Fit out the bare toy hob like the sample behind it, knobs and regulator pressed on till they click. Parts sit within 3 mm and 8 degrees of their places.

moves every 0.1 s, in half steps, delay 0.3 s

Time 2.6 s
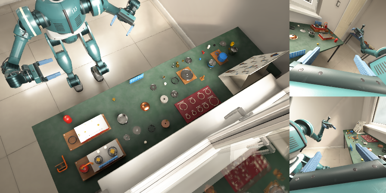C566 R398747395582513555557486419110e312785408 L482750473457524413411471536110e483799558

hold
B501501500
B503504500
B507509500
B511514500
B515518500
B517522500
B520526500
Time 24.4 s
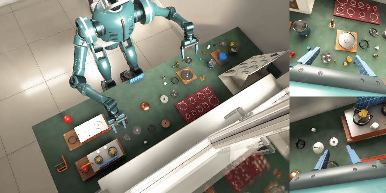C566 R495808320528584454414500448054e421782390 L616798467526582449411500454110e577785559

hold
hold
hold
hold
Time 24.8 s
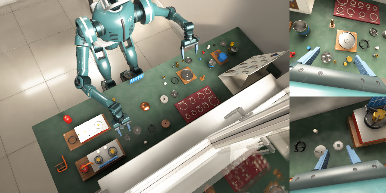C566 R501813317528585455415500447054e429782390 L616798467526582449411500454110e577785559

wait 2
R502512495
R506524489
R512536483
R513540481
R511540481
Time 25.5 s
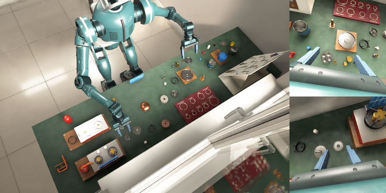C566 R501814317529584454415500447054e429782390 L616798467526582449411500454110e577785559

R510532484
R509524487
R507520490
R504512494
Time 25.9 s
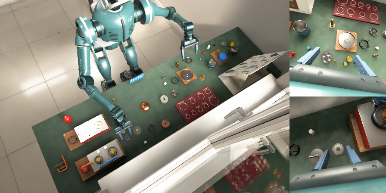C566 R503822313528584455416500446054e434782390 L616798467526582449411500454110e577785559

R501504497
hold
hold
R500500500500500500484
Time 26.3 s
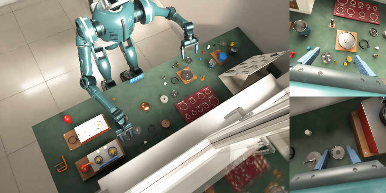C566 R504826311528585455415500447054e437782391 L616798467526582449411500454110e577785559

hold
hold
hold
hold
hold
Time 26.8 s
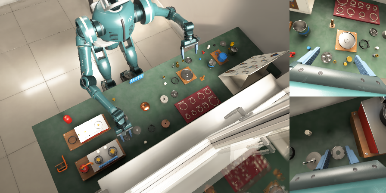C566 R504826311528584455415500447043e437782391 L616798467526582449411500454110e577785559

R500500500500500500496
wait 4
R500484500
R497466499
R489442501499504498500
R474428501500510500500e479490492
R450420501500518500500
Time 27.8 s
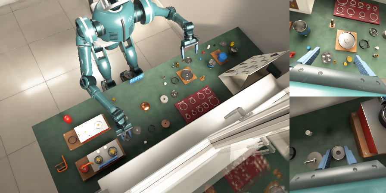C566 R504824311528584454416500446041e437782390 L616798467526582449411500454110e577785559

R427424504502524499500
R405440505502528499500
R395458507501530502500
R389476508501530502500
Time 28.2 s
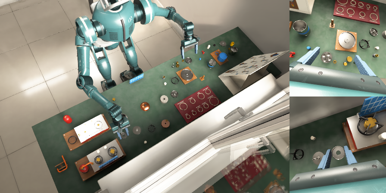C566 R497809311525584452411500455041e433780389 L616798467526582449411500454110e577785559

R384488508500528500500
R382498507502528499500
R384508506503530501500e427504523
R386516507501530502500e431506528
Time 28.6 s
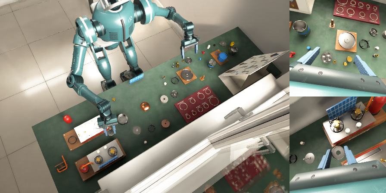C566 R475801313514584448403500474041e418779389 L616798467526582449411500454110e577785559

R389524508501528502500e431504532
R401530506500524500500
R419534507500522500500
R447534505500516500500
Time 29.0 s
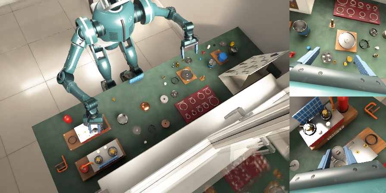C566 R451802314503584446400500495041e402780394 L616798467526582449411500454110e577785559

R472528502500508500500
R489516501
R497506499
hold
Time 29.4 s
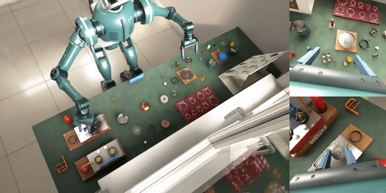C566 R436809316496584446400500508041e391780400 L616797467526582449411500454110e577785559

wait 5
R498502501
R498504501
R498510501
R498516501
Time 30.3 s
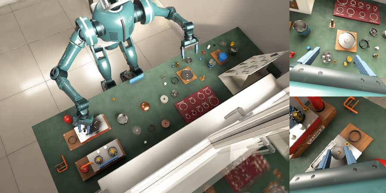C566 R436810315496584446400500509041e390780400 L616798467526582449411500454110e577785559

R501522502
R500520500
R500516500
R500512500
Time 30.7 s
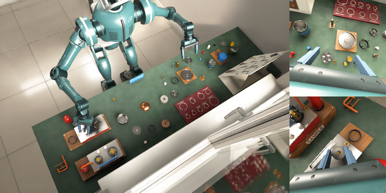C566 R435812316496584446400500509041e390781401 L616798467526582449411500454110e577785559

hold
hold
hold
hold
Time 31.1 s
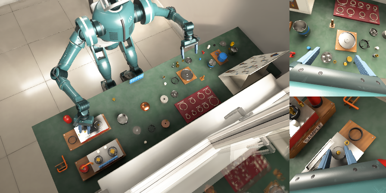C566 R435816316496584446400500509041e390782402 L616798467526582449411500454110e577785559

R498500501
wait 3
R499500498500502500510
R499500498500502500509
R500500500
hold
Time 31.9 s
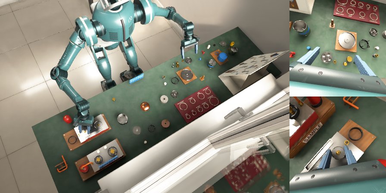C566 R435816316496584446400500509041e390782402 L616798467526582449411500454110e577785559

R502492504
R502480508
R506466517500496500496
R511458528500490500500
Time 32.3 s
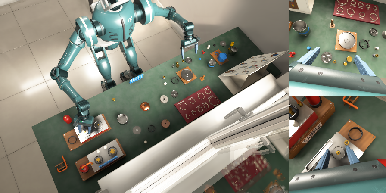C566 R435816316495584446400500509050e390782402 L616798467526582449411500454110e577785559

R516460539500480500496
R521468545500470500500
R525476548500464500496
R526482550500462500500
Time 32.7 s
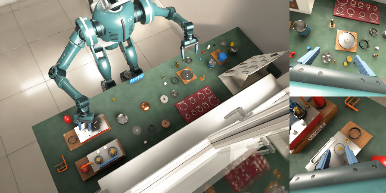C566 R437809320498584446400500505042e388780402 L616798467526582449411500454110e577785559

R526484552500462500497
R527488553500462500500
R527492553500462500500
R527494553500462500500e473480517
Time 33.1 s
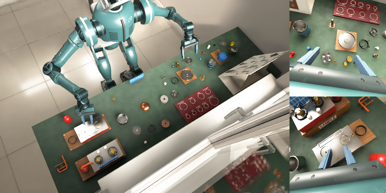C566 R443803332513584447403500476035e378774406 L616798467526582449411500454110e577785559

R528494555500462500500
R530496554500462500500
R530498554502464499500
R528500555502462499500
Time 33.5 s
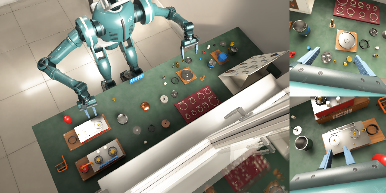C566 R448802342525584452412500453035e373770409 L616798467526582449411500454110e577785559

R528502555500462500500
R528504555499462498500
R527506553499462498500
R530508554500462500500
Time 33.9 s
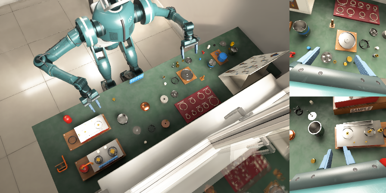C566 R454802353537584461428500431035e369765412 L616797467526582449411500454110e577785559

R529510553500462500500
R529514553500462500500
R529518553500462500500
R533520551502462499500
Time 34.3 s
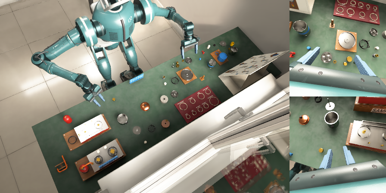C566 R460803365547584472449500414035e367762413 L616797467526582449411500454110e577785559

R529524544502466499500
R525526535499470498500
R519522526499476498500
R514518516500482500500
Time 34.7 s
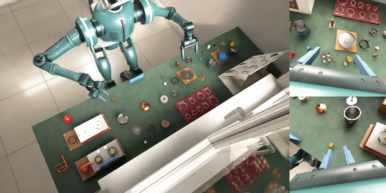C566 R467808376553584487477500403035e369767413 L616798467526582449411500454110e577785559

R508510507500490500500
R504506503500496500500
hold
R500500500
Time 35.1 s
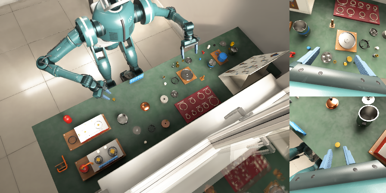C566 R470811380555583495490500400035e371771412 L616798467526582449411500454110e577785559

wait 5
R506512499
R514524498
R523534498
R525538497
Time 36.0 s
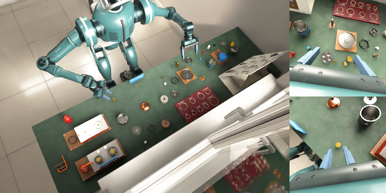C566 R470812380555583495491500400035e372772412 L616798467526582449411500454110e577785559

R523538498
R519532498
R517524499
R513518499
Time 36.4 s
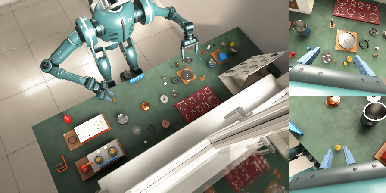C566 R474818380555583495491500400035e375778412 L616798467526582449411500454110e577785559

R509512500
hold
hold
hold
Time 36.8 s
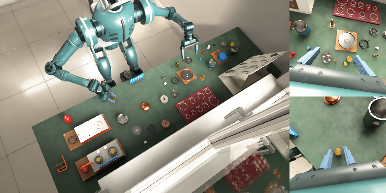C566 R478823379555583495491500400035e379784412 L616798467526582449411500454110e577785559

R498500501500500500484
hold
hold
hold
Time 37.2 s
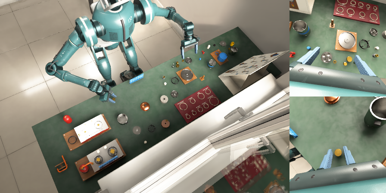C566 R478824379555583495491500400035e380784412 L616798467526582449411500454110e577785559

hold
hold
R499484498500500500497
R497466495500500500497
R491448485500506500497
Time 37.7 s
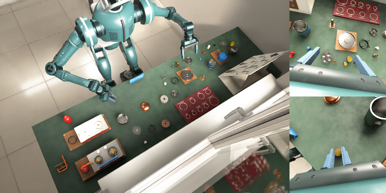C566 R478824380555583495491500400021e379784412 L616798467526582449411500454110e577785559

R482438471500514500497
R472440454500526500497
R464448442500534500497
R460460433500538500497
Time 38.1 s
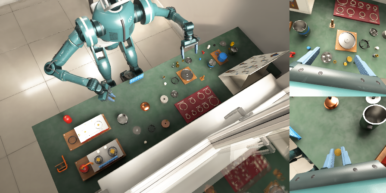C566 R477816377555583493488500401021e379782411 L616798467526582449411500454110e577785559

R455468428500540500497
R454474425500540500497
R452480425500538500497
R451486424500538500497
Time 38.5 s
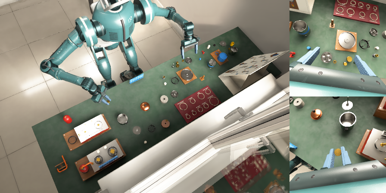C566 R468805363551583478461500408021e375773409 L616798467526582449411500454110e577785559

R451490424500538500497
R452494425500540500497e508504494
R451496424500540500497e512510492
R449500424500538500497e515512491
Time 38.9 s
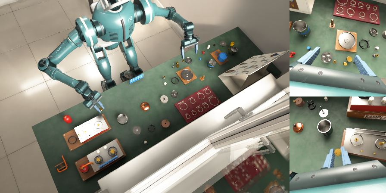C566 R459802349544583467440500420021e374771409 L616798467526582449411500454110e577785559

R449504424500538500497
R450508426498540501500
R452514430499538503500
R457518436501534502497
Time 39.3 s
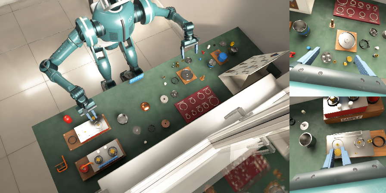C566 R448802333533583456420501440021e376772407 L616798467526582449411500454110e577785559

R464522446500530500500
R477522465498520501500
R487522482498512501500
R495514494500504500497
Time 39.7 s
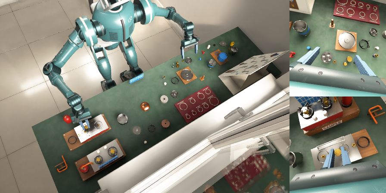C566 R439805319520584449407500463021e381775404 L616798467526582449411500454110e577785559

R497506499500502500497
hold
hold
hold
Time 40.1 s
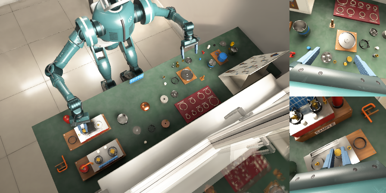C566 R436809316516584448405500470021e383777403 L616798467526582449411500454110e577785559

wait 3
R500502500
R500504500
R500506500
R500506500
R500508500
